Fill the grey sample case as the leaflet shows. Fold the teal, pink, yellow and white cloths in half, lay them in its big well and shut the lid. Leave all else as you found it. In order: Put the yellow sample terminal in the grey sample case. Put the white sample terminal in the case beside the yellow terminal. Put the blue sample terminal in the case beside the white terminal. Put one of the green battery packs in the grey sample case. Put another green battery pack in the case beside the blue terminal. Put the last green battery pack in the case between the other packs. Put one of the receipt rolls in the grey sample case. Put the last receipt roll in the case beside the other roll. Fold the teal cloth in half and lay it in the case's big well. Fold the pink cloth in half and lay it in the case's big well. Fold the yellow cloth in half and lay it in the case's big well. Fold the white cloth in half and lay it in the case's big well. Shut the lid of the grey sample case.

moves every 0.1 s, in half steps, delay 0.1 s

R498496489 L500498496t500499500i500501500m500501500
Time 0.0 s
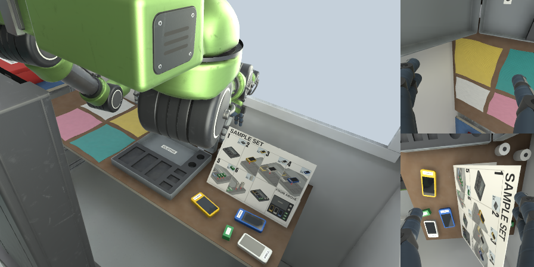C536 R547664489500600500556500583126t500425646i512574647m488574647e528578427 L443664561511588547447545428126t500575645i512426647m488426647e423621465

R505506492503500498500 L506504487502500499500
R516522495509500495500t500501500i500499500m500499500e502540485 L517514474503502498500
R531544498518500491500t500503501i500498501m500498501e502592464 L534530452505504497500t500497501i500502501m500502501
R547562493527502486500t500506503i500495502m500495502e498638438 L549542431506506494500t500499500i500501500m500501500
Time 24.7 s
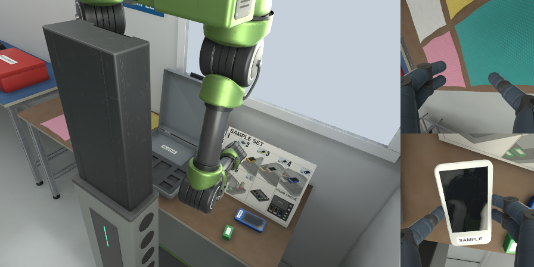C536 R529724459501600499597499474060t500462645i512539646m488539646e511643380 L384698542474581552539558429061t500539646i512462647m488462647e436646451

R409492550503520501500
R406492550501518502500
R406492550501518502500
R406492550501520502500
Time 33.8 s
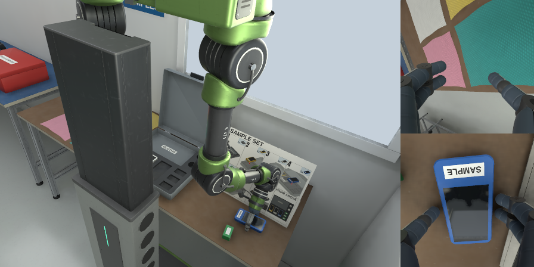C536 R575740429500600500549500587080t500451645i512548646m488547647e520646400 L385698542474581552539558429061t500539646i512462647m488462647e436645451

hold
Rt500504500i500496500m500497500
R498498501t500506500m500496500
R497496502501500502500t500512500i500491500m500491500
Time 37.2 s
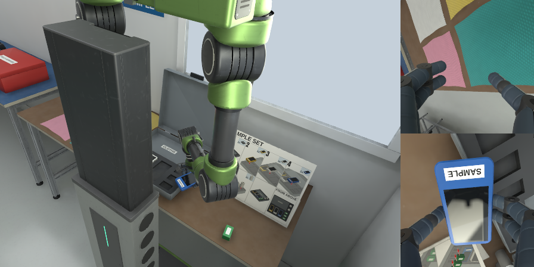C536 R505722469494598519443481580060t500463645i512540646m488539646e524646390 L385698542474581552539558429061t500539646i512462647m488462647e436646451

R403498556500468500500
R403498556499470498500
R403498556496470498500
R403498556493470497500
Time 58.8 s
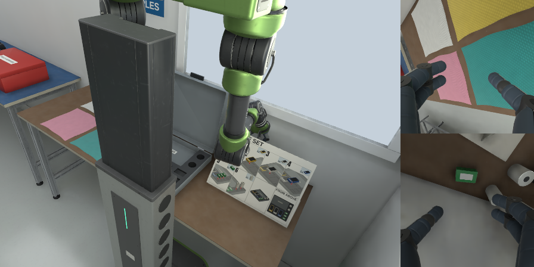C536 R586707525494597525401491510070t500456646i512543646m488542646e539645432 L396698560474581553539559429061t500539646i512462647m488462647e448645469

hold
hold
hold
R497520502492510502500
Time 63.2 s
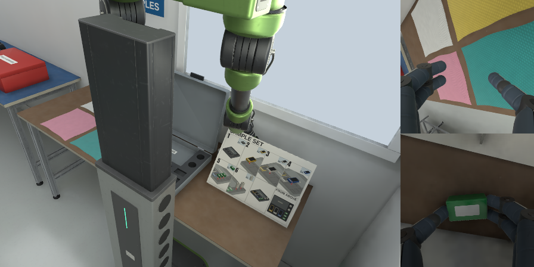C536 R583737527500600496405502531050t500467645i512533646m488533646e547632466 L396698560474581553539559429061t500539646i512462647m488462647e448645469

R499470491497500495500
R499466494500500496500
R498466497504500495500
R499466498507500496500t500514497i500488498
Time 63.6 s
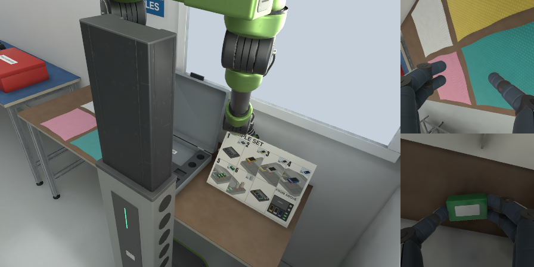C536 R584733525503600495405504531050t500467645i512534646m488533647e545635462 L397698560474581553539559429061t500539646i512462647m488462647e448646469

R499466498511500498500m500487498
R501468497514500503500
R501470495514500508500
R501474495512500509500
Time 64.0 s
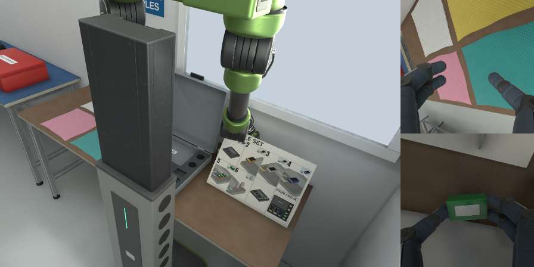C536 R583728526504600500405503531050t500467645i512534646m488533647e543639454 L396698560474581553539559429061t500539646i512462647m488462647e448646469

R501474497511500507500
R501476497509500504500
R501474497511500503500
R500470496511498503500
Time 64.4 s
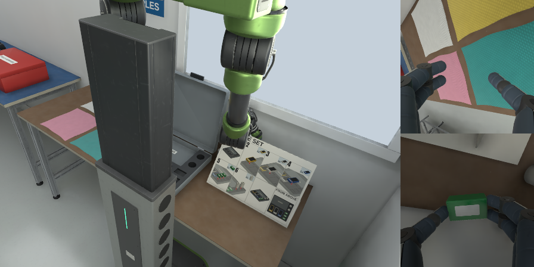C536 R583723526499600507405497531050t500467645i512534646m488533647e542641448 L396698560474581553539559429061t500539646i512462647m488462647e448645469

R502460496515496502500
R504450495518492503500
R509442495520482502500
R512438493520474502500
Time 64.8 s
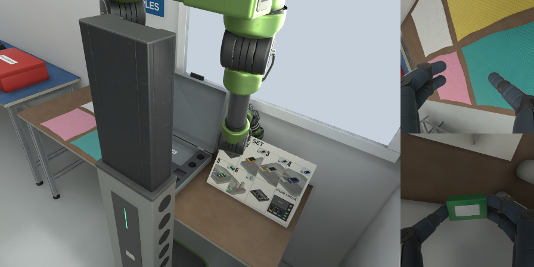C536 R584717526497599515404493529050t500467645i512534646m488533647e541643442 L396698560474581553539559429061t500539646i512462647m488462647e448645469

R515436491518464499500
R516436488517460497500
R514436485515460493500
R512436481512462493500
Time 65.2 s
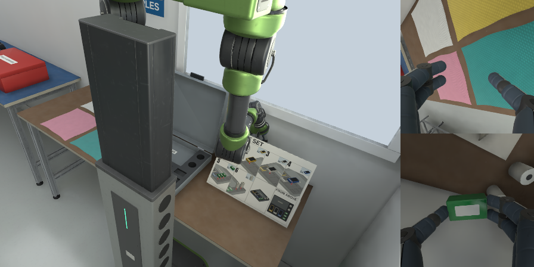C536 R586706525493597525401491509050t500467645i512534646m488533647e539645433 L396698560474581553539559429061t500539646i512462647m488462647e448645469

R504436479506470491500
R498436478504478491500
R491436477502488492500
R488436477
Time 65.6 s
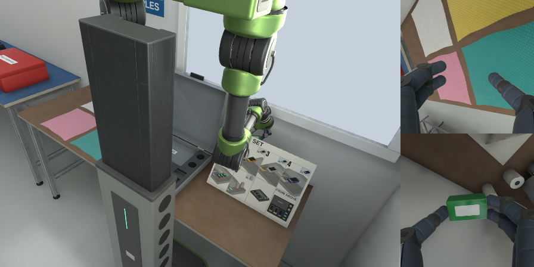C536 R587695522493596529401496489050t500467645i512534646m488533647e536646426 L396698560474581553539559429061t500539646i512462647m488462647e448645469

R483436480501502495500
R481436481500508496500
R481436484500514496500
R481436484501518497500
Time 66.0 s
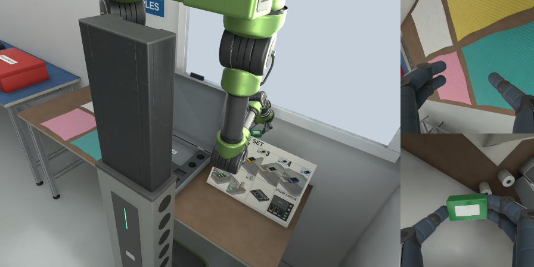C536 R585684518496596529401500489050t500467645i512534646m488533647e535646422 L396698560474581553539559429061t500539646i512462647m488462647e448645469

R480436486499520498500
R478436487499520498500
R478438487501516497500
R473442482503512498500
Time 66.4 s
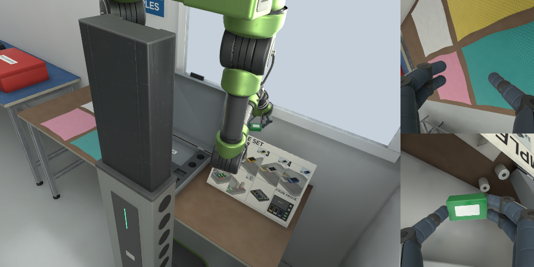C536 R581673516501596529400501500050t500467645i512534646m488533647e534646422 L396698560474581553539559429061t500539646i512462647m488462647e448645469

R453444468508512498500
R428450455512516500500
R406462445513520499500
R395478442514522501500
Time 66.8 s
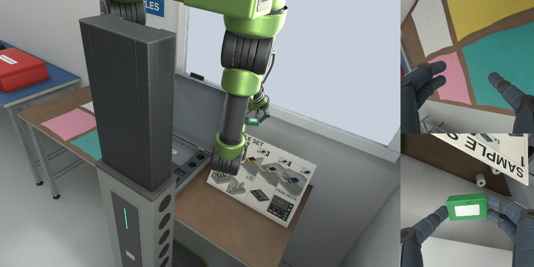C536 R574664512505594533400503509050t500467645i512534646m488533647e533646418 L396698560474581553539559429061t500539646i512462647m488462647e448645469

R388496446512522504500
R385512453507520508500t500513498m500488497
R387530463503518512500
R391548470501516513500
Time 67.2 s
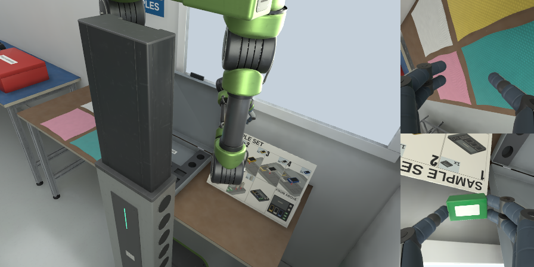C536 R555661503509592539402500522050t500467645i512534646m488533647e533646406 L396698560474581553539559429061t500539646i512462647m488462647e448645469

R397564476501514513500
R400574478501512513500
R404580481501512513500
R407586481502510515500
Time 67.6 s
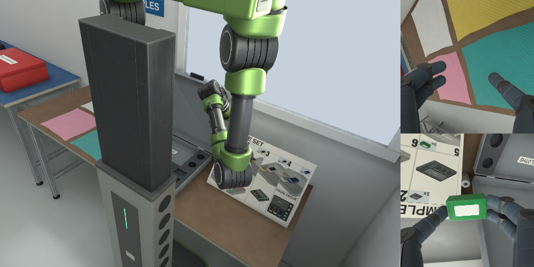C536 R537671499506592540405494531050t500466645i512533647m488533646e537645402 L396698560474581553539559429061t500539646i512462647m488462647e448646469

R410588482502510515500
R411590481499510517500
R411590481495508519500
R412592483489508521500
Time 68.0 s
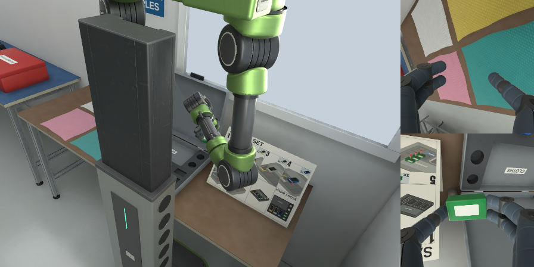C536 R521686496502591540408486537050t500466645i512533647m488533646e540645403 L396698560474581553539559429061t500539646i512462647m488462647e448646469

R415594483484508519500
R418596484478510518500
R425598484474512516500
R432600485471514513500
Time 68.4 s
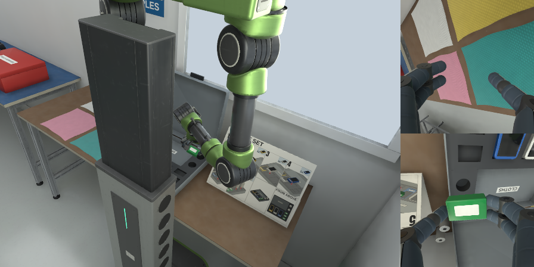C536 R507702493494594533412480543050t500466645i512533647m488533646e539646408 L396698560474581553539559429061t500539646i512462647m488462647e448646469

R448596487469510507500
R462586488471506501500
R478566490475502497500
R487548494481500495500
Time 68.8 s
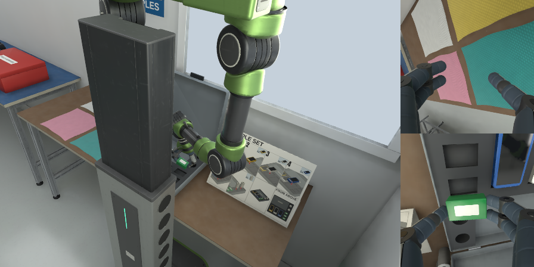C536 R497719491492598517416484552050t500466645i512533647m488533646e533646419 L396698560474581553539559429061t500539646i512462647m488462647e448646469

R495526496489500497500
hold
hold
hold
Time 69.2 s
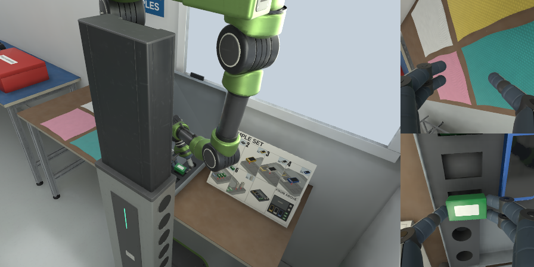C536 R495725490494599508416490553050t500466645i512533647m488533646e529646424 L396698560474581553539559429061t500539646i512462647m488462647e448645469

R500504500493500500500
R499510503485500498500
R499514503482502497500
R498516501486502497500
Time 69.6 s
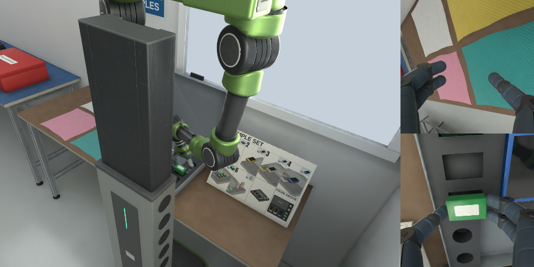C536 R495726490494600505416492554050t500466645i512533647m488533646e528646427 L396698560474581553539559429061t500539646i512462647m488462647e448646469

R500516500491502496500
R500516500492502495500
R500514500494502494500
R499512498495502496500
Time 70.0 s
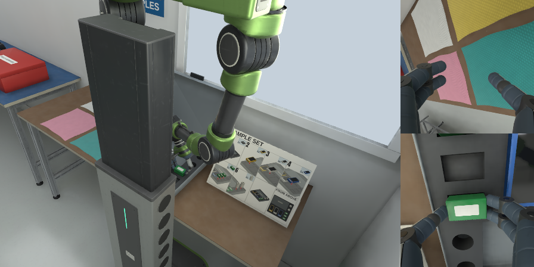C536 R495729490496600497417499555050t500466645i512533647m488533646e525645432 L396698560474581553539559429061t500539646i512462647m488462647e448646469

hold
hold
hold
Rt500511498i500492499m500492499
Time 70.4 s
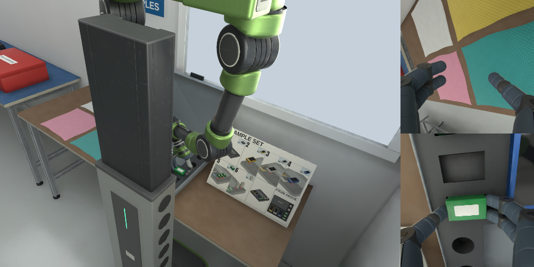C536 R495730490498600495417501556050t500466645i512533647m488533646e523644434 L396698560474581553539559429061t500539646i512462647m488462647e448645469

Rt500504500i500497500m500497500
Rt500499500i500501500m500501500
Rt500498500i500502500m500502500
Rt500497500i500503500m500504500
Rt500497500i500504500m500504500
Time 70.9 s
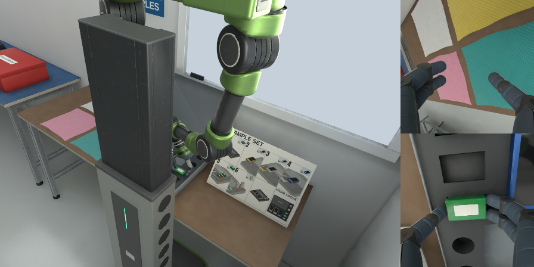C536 R495730490498600495417501556054t500463646i512534647m488534646e523645434 L396698560474581553539559429061t500539646i512462647m488462647e448645469

Rm500504500
Rm500504500
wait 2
Rm500502501
hold
Rm500502501
hold
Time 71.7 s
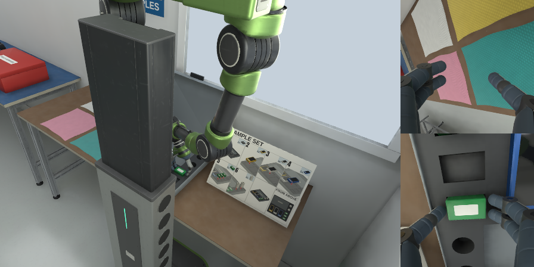C536 R495730490498600495417501556060t500461646i512538647m488538646e523644434 L396698560474581553539559429061t500539646i512462647m488462647e448645469

Rm500502500
R501494497507500503500
R502484496513498506500
R506458494524498509500m500501500
R513434490534498510500m500499500
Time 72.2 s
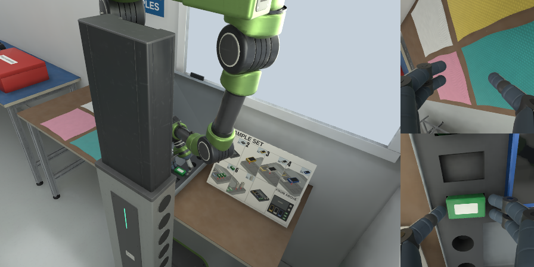C536 R495729491496600500417497555061t500461646i512538647m488539646e525645432 L396698560474581553539559429061t500539646i512462647m488462647e448646469

R536416483536496506500
R560410475533494501500m500500501
R583414471527494495500t500501500i500499500m500499500
R596422470522494494500
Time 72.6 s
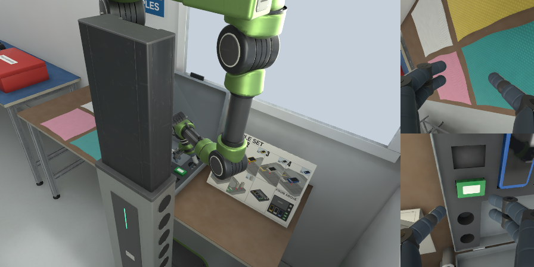C536 R501715488493598519416484551061t500461646i512538647m488539647e534646416 L396698560474581553539559429061t500539646i512462647m488462647e448645469

R603428470518496491500t500504500i500497500m500497500
R605430469515496491500t500501500i500499500m500498500
R605430469512496488500t500504500i500497500m500497500
R605430469506496487500t500500499i500499500m500499500
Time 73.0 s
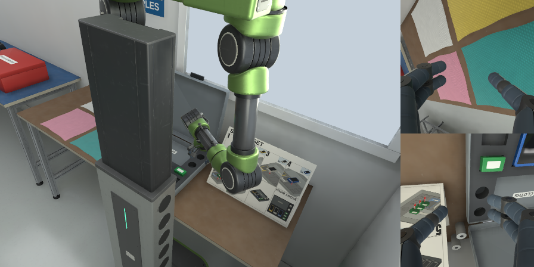C536 R519702484496595529413482547057t500463646i512536647m488537647e542644400 L396698560474581553539559429061t500539646i512462647m488462647e448646469

R608432470502496485500t500499500
R609434472501496483500t500499500
R609436472501496483500
R610438473501496483500i500499500
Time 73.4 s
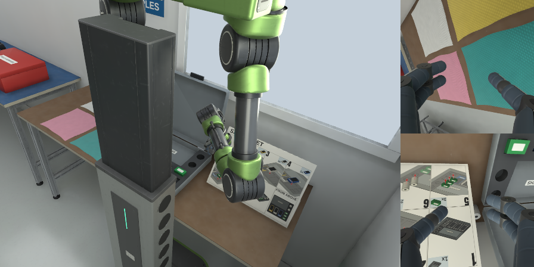C536 R537691479502595531411488544056t500463645i512535647m488536647e542641387 L396698560474581553539559429061t500539646i512462647m488462647e448645469

R612442472501494483500t500501500m500499500
R613444474501494483500
R616446475501496483500t500504500i500497500m500497500
R618448478500496484500t500501500i500499500m500499500
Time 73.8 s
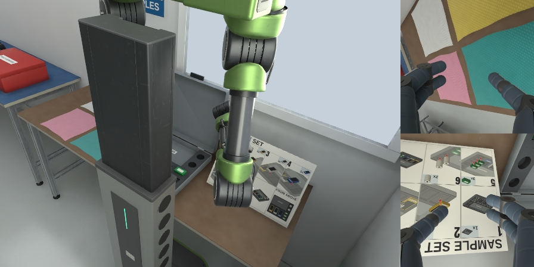C536 R557680475509594532409495540055t500464645i512535647m488535647e533638379 L396698560474581553539559429061t500539646i512462647m488462647e448645469

R619452480500496484500m500499500
R621454483500494484500t500501500m500499500
R623456487499494487500t500501500
R625458487497494490500i500499500
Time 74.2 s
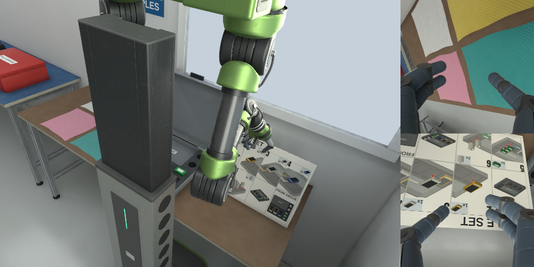C536 R577672471516593533407503537052t500465645i512534647m488534647e518638382 L396698560474581553539559429061t500539646i512462647m488462647e448645469

R628460491496496493500m500499500
R628464495496496493500t500501500
R629472504496494493500t500504499i500497499m500497499
R629480513496494493500t500501500i500499500m500499500
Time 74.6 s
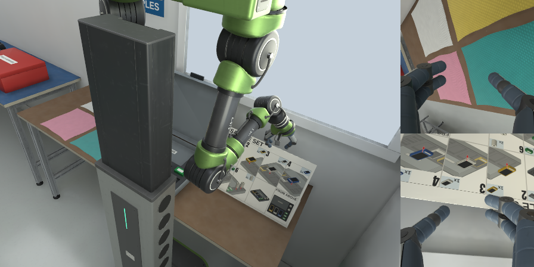C536 R598665470518593531406507534050t500466645i512533647m488533647e515642398 L396698560474581553539559429061t500539646i512462647m488462647e448645469

R626490527495494496500
R620502540497494499500
R609526553497494502500
R596550559498494504500
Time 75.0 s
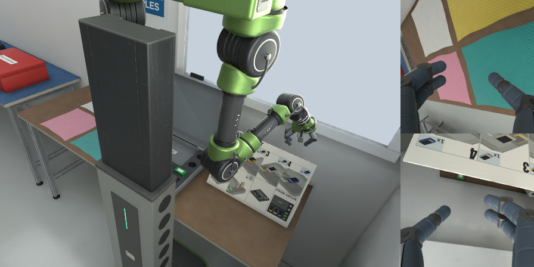C536 R620665475518594530405508530048t500467645i512532647m488532647e528646414 L396698560474581553539559429061t500539646i512462647m488462647e448646469

R572564550499486503500
R553564538502478499500
R538562528505474497500
R532562523505474497500
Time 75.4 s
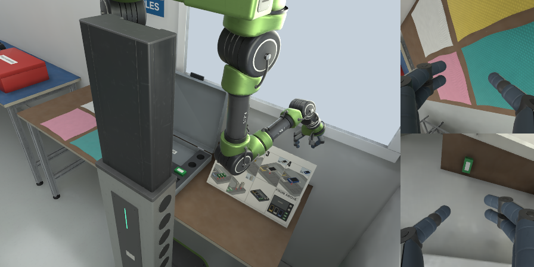C536 R633675484513594530403507521048t500467645i512532647m488532647e539646423 L397698560474581553539559429061t500539646i512462647m488462647e448645469

R530564522506478499500
R528564523507480500500
R525564522508488502500
R520562521509496504500
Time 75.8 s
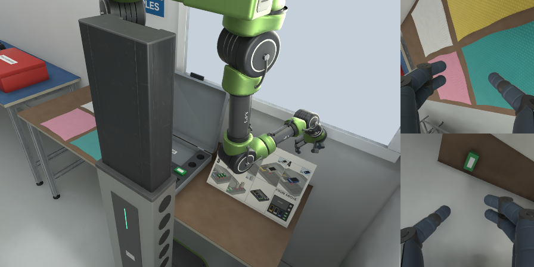C536 R638686488509593535401507508048t500467645i512532647m488532647e543646424 L396698560474581553539559429061t500539646i512462647m488462647e448645469

R512562516509506506500
R506562510506516510500
R500562507503526512500
R494562506500534516500
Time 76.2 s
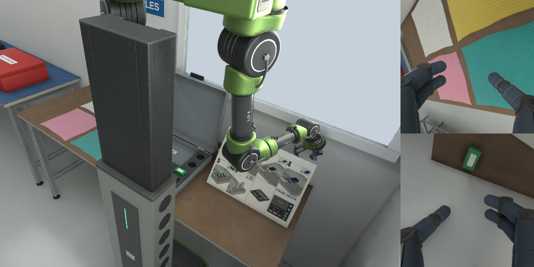C536 R641697492506592539401501513048t500467645i512532647m488532647e546645426 L396698560474581553539559429061t500539646i512462647m488462647e448645469

R490562503497538518500
R487560501493540519500
R487560498488540519500
R487560498487538517500
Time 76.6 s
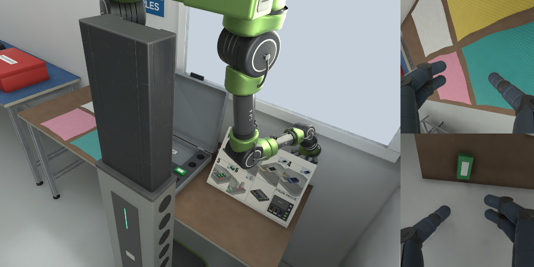C536 R639708492504593535407491534048t500467645i512532647m488532647e549644429 L396698560474581553539559429061t500539646i512462647m488462647e448645469

R490560499486528515500
R492558498485518514500
R496554498486508511500
R499552498486504508500
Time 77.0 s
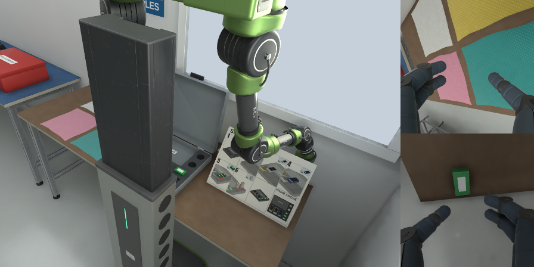C536 R638719492501596527414487550048t500467645i512532647m488532647e554642434 L396698560474581553539559429061t500539646i512462647m488462647e448645469

R500552500486502504500
R498550501485500502500
R498544501486500499500
R498536501488500500500
